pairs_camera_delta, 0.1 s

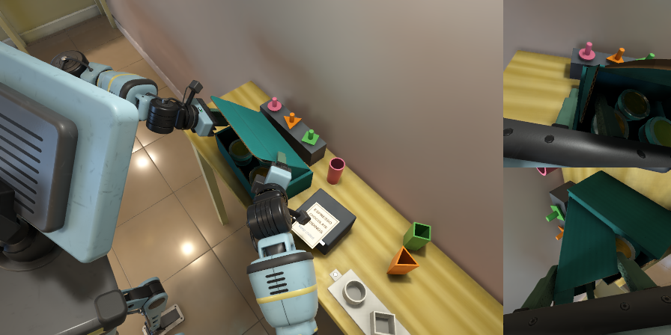R 57 10 790, 11 -42 90, -34 84 43, 81. L -66 -146 917, 75 -8 65, 50 71 -49, 26. Base. Camera 814, -7 -55 -83

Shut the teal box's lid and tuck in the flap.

R: position x=+0 y=+1 z=+0 rotation rx=-0.1 ry=+0.1 rz=-0.4 grip=-9 | L: position x=-14 y=-4 z=-13 rotation rx=+0.7 ry=-0.4 rz=+2.0 | base forward=+0 left=+0 turn_left=+0.0
